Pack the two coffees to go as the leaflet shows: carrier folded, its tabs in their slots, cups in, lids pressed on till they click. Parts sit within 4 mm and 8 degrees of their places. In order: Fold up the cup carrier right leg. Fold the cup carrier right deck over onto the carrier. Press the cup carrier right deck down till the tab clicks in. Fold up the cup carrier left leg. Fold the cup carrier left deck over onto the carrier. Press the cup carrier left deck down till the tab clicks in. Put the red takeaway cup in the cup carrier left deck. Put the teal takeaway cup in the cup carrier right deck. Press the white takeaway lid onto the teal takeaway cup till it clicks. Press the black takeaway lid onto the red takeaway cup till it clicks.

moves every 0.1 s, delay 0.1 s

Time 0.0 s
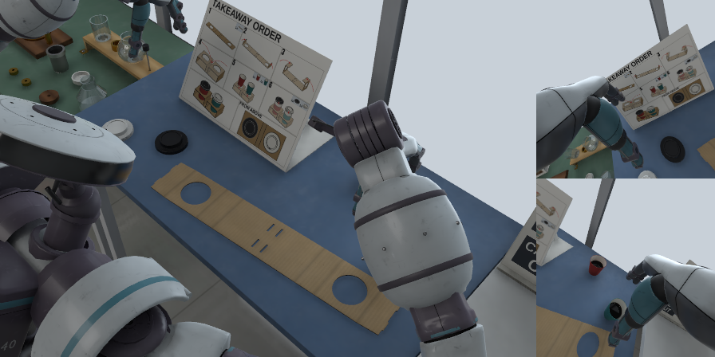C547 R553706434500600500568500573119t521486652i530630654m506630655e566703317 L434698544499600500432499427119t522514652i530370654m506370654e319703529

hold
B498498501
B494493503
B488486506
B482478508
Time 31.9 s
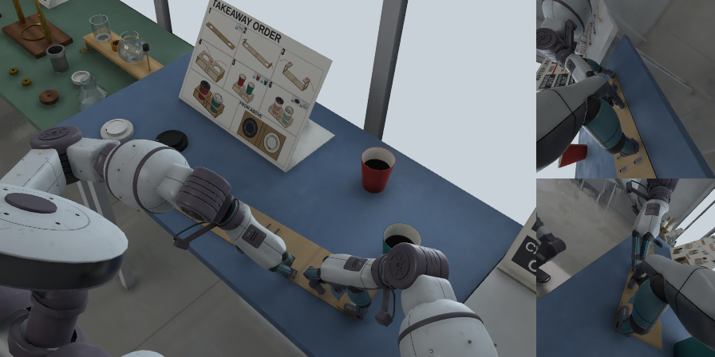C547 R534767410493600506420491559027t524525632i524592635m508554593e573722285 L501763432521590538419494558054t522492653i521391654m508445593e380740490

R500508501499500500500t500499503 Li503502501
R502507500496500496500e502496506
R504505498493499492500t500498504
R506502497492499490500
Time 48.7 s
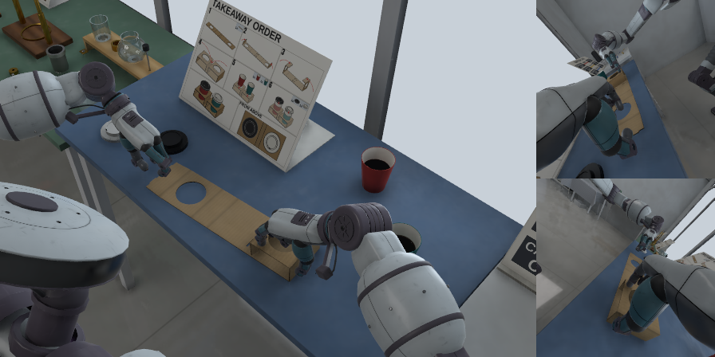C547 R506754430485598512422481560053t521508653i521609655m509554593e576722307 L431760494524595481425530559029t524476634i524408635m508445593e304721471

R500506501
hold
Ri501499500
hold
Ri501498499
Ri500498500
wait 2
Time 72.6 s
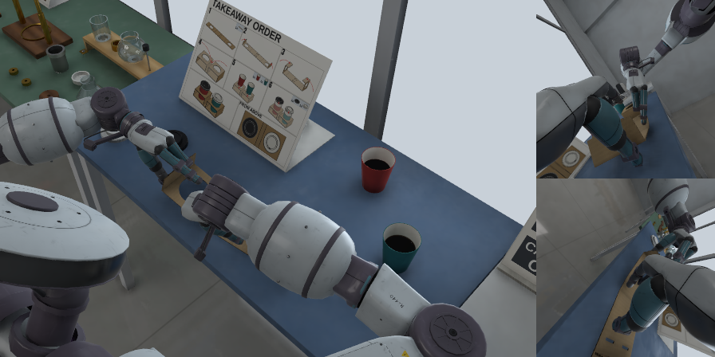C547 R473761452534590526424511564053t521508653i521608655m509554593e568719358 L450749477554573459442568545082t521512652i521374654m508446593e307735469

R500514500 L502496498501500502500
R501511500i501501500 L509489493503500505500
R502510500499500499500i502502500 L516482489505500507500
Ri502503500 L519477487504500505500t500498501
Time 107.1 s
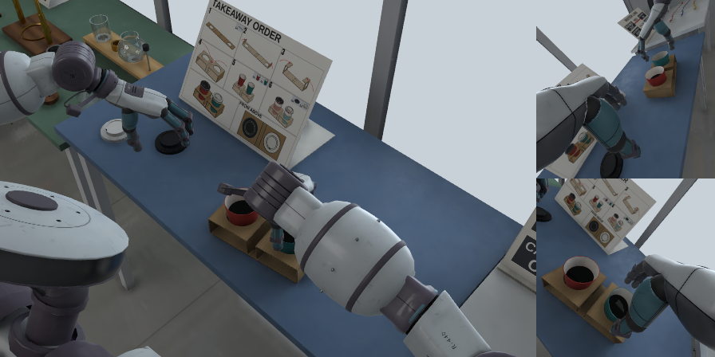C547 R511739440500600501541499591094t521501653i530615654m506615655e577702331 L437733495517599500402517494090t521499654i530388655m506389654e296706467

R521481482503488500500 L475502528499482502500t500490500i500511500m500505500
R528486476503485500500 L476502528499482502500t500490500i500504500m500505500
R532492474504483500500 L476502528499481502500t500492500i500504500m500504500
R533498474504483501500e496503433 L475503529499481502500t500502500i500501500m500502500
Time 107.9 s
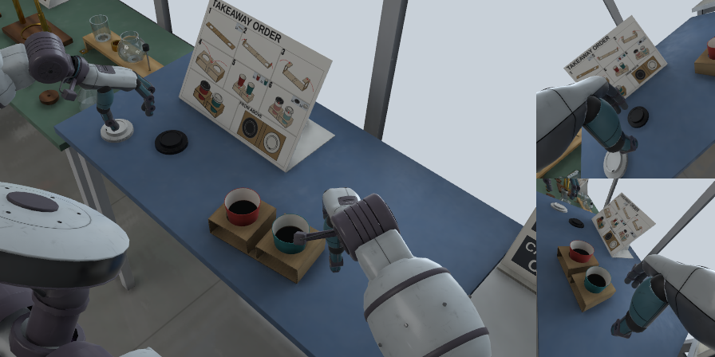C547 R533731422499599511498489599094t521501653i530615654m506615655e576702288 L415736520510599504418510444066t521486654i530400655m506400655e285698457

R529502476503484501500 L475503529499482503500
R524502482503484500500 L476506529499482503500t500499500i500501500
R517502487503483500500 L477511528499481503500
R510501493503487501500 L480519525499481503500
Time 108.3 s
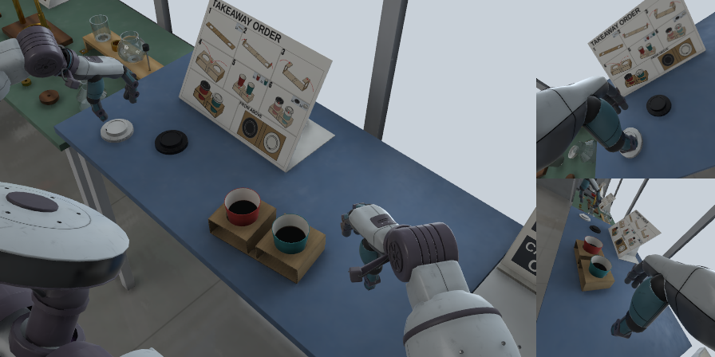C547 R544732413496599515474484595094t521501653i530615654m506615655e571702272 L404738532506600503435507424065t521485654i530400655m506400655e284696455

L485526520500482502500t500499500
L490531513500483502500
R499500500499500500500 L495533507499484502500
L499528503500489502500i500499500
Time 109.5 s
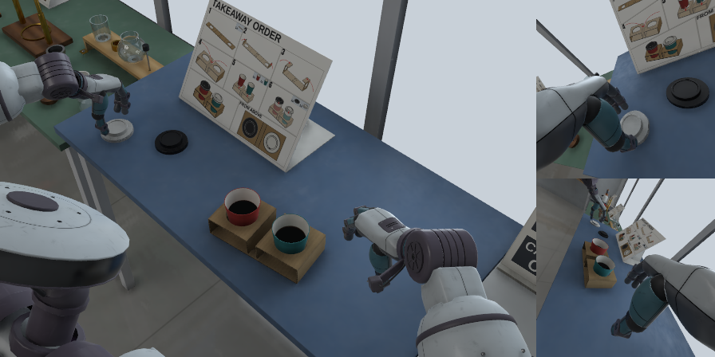C547 R546732412494598516466483592094t521501653i530615654m506615655e571703270 L398756540501600503463503407064t521484654i530400655m506400655e286700457

L502511500
L503514500
L502514500
L501511501
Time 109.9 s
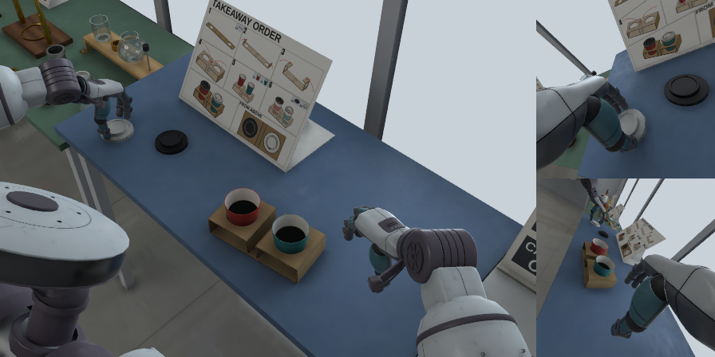C547 R546732412494598516466483592094t521501653i530615654m506615655e571703270 L399762540501600503463503407064t521484654i530400655m506400655e287701458

L500508500
L500505500
hold
L500505500t500499500
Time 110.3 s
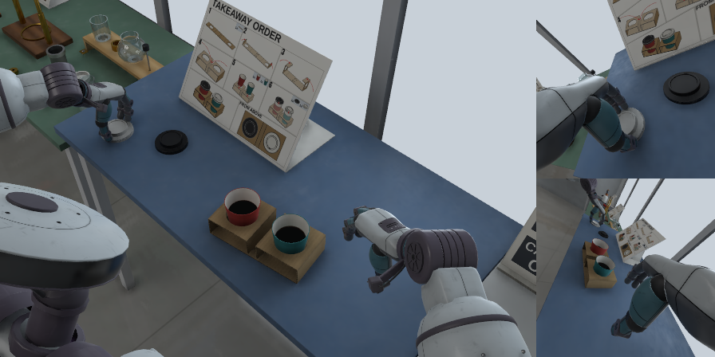C547 R546732412494598516466483592094t521501653i530615654m506615655e571703270 L399763540501600504463504407064t521484653i530400655m506400654e287701458

hold
Lt500498500i500502500m500501501
L500504500t500495500i500505500m500505501
L500502500t500492500i500509500m500508500
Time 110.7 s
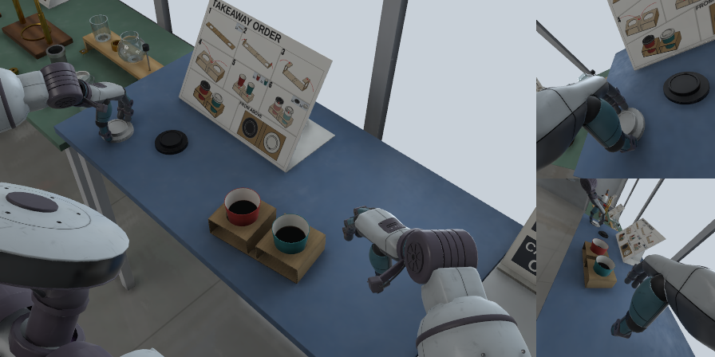C547 R546732412494598516466483592094t521501653i530615654m506615655e571703270 L399762540501600504463504407063t521484653i530402655m506401655e287701458

Lt500488500i500510500m500512500
Lt500488500i500511500m500513500
Lt500488500i500500499m500499500
Lt501497499i500502499m500501499
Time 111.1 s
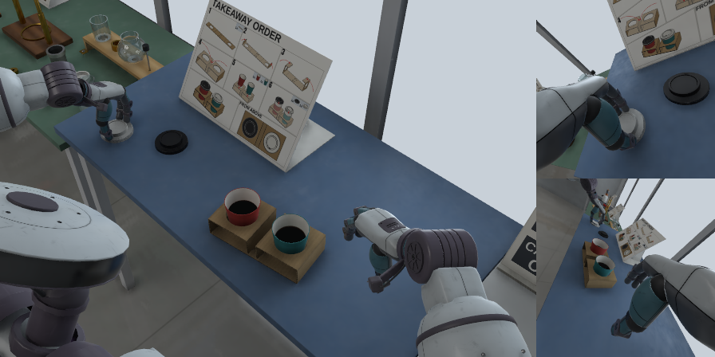C547 R546732412494598516466483592094t521501653i530615654m506615655e571703270 L399762540501600503463504407053t521481654i530408655m506407656e287701458

Lt501493499i500504499m500502499
Lm500505499
Li500506499
Lt501493499
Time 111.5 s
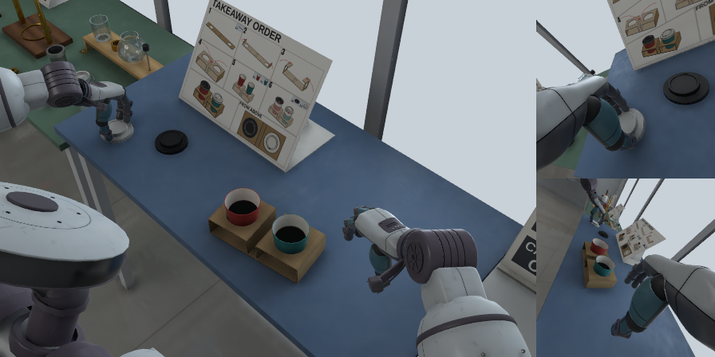C547 R546732412494598516466483592094t521501653i530615654m506615655e571703270 L399762540501600503463503407054t521481654i530408655m506406655e287701458

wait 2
L499501500
L499499500
L500495500
L500490500
L500482499
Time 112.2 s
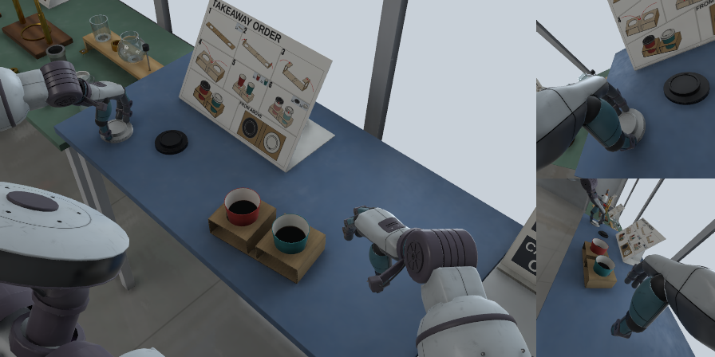C547 R546732412494598516466483592094t521501653i530615654m506615655e571703270 L399761540501600503463503407054t521482653i530409654m506407655e287701458

L500475499
L500466500
L502458499
L509455492499501500500
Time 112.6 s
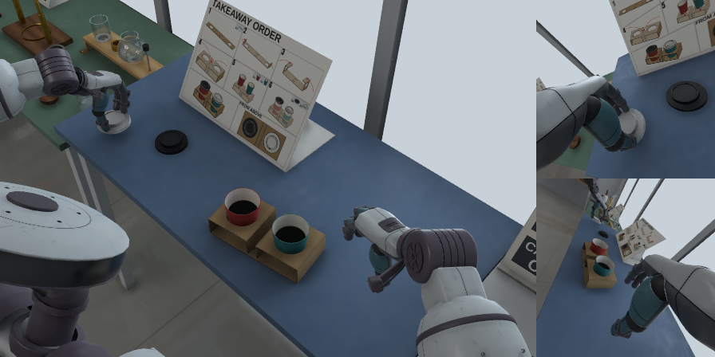C547 R546732412494598516466483592094t521501653i530615654m506615655e571703270 L399749540501600503463504407054t521482653i530409654m506407655e287700458

L518457484499502500500e510503511
L528470476500504500500e514505515
L536483469500506501500
L541494465499506501500
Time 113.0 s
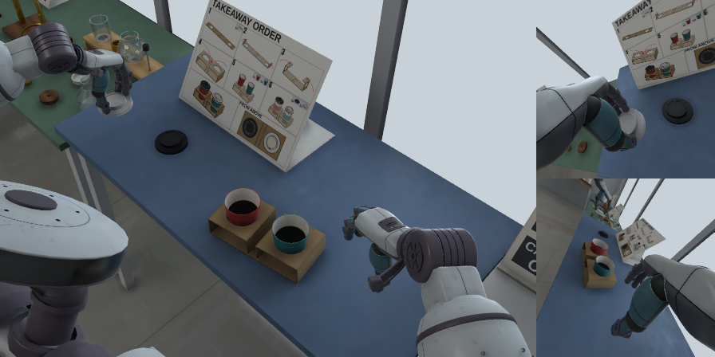C547 R546732412494598516466483592094t521501653i530615654m506615655e571702270 L405734534502600503461504408054t521482653i530409654m506407655e290701462

L542498464499506500500
L542501464500507500500
L541501464500507500500e529512521
L541500464499506500500
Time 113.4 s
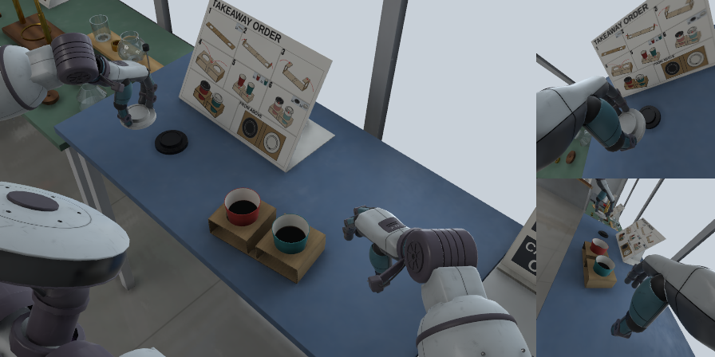C547 R546732412494598516466483592094t521501653i530615654m506615655e571703270 L423733519501600503452503412054t521482653i530409654m506407655e300707470

L541500464499506500500
L542500464499506500500
L541500464500506500500
L541500464500507500500e543511520
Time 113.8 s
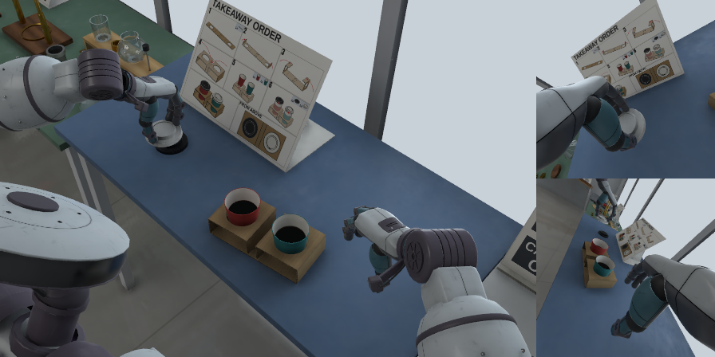C547 R546732412494598516466483593094t521501653i530615654m506615655e571703270 L440733504501600502445503417054t521482653i530409654m506407655e314713480

L541500464499507500500e545509519
L542499464499506500500e548509518
L541500464500506500500e550510516
L541500464500507500500e552508514
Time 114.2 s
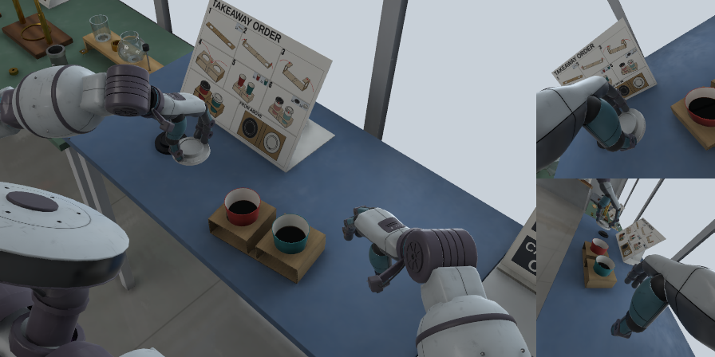C547 R546732412494599516466483593094t521501653i530615654m506615655e571703270 L458733488502600502437503422054t521482653i530409654m506407655e334718488

R500501500 L541501464500507500500e553508512
L542500464500506500500e554506510
L541499464499506500500e555504507
L541500463499506499500e556504503
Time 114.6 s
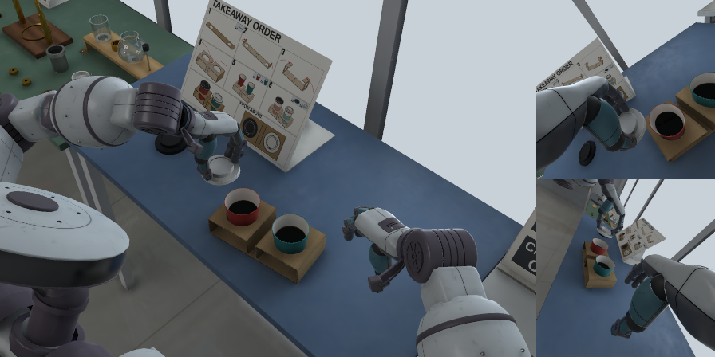C547 R546732412494599516466483593094t521501653i530615654m506615655e571703270 L476733473502600502430503429054t521482653i530409654m506407655e356721494

L541500464500506499500e554503501
L541500464500507499500e554501498
L540500464500507500500
L538500466500506500500
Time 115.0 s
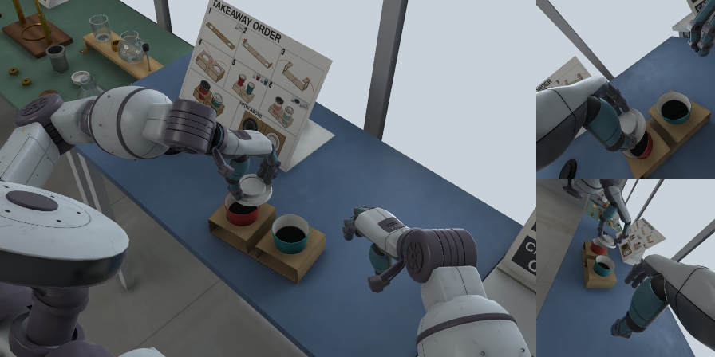C547 R546732412494599516466483593094t521501653i530615654m506615655e571703270 L493733458502600502424503435054t521482653i530409654m506407655e380722495

L536499468500506499500
L530500473500505499500
L523500479e529497494
L515500487
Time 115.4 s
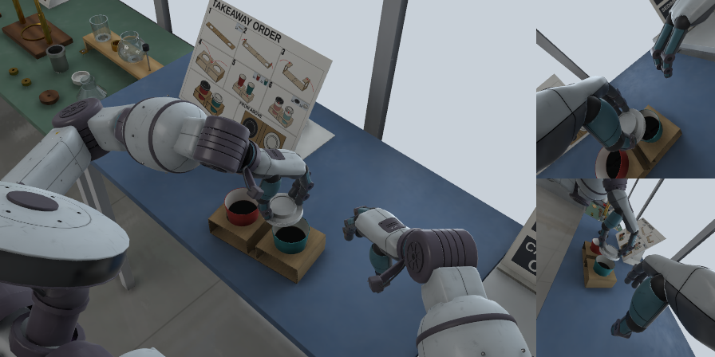C547 R546732412494598516466483593094t521501653i530615654m506615655e571703270 L509733445502600502419503442054t521482653i530409654m506407655e400723492

L509499492
hold
L501500499
hold
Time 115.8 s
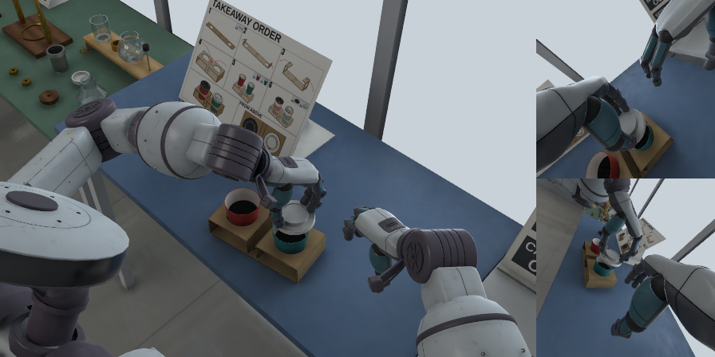C547 R546732412494598516466483592094t521501653i530615654m506615655e571703270 L513732441503600502418503442054t521482653i530409654m506407655e406721491

hold
hold
L496504497
L494509495
L495511496
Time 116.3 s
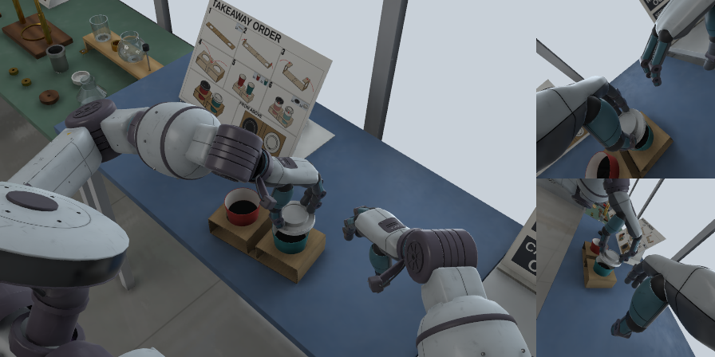C547 R546732412494598516466483592094t521501653i530615654m506615655e571703270 L513733440503600501418503442054t521482653i530409654m506407655e405722491

L498511499
L500510500
L500509500
L500507500
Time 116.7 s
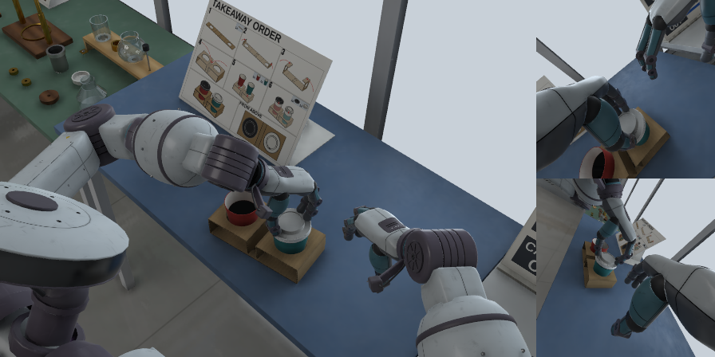C547 R546732412494598516466483592094t521501653i530615654m506615655e571703270 L511738439503600502418503442054t521482653i530409654m506407655e404725490

L500506500
L500504500
L500504500i499504500
hold
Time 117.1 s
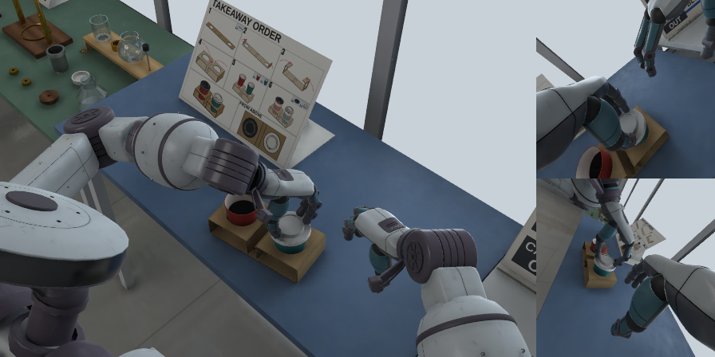C547 R546732412494598516466483592094t521501653i530615654m506615655e571703270 L511739439503600501418503442050t521479653i530410654m506408655e403726490

hold
L500508500t500496500
L500511500t500497500i500503500
L500515500i500502500m500501500
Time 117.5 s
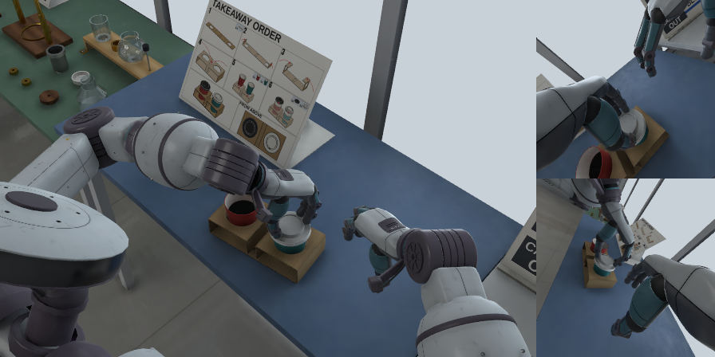C547 R546732412494598516466483592094t521501653i530615654m506615655e571703270 L511740439503600501418503442050t521479653i530410655m506408654e403727490

L500519500
L500520501t501498500
L500519501i500502500
L500514501e496502501
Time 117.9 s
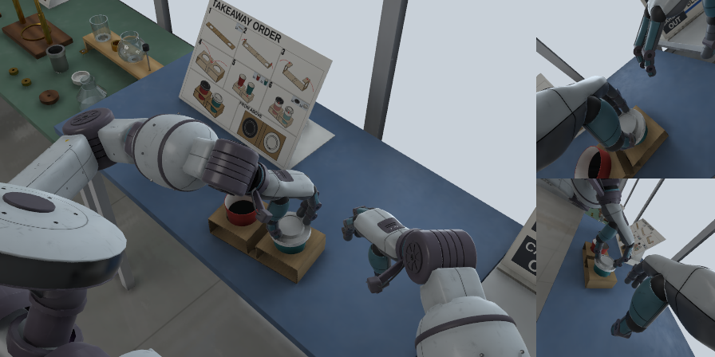C547 R546732412494598516466482592094t521501653i530615654m506615655e571703270 L511740439503600501418503442050t521479653i530410655m506407654e404727490

L500508501
L500504501
L500500500
L499498500t500499500i500501500
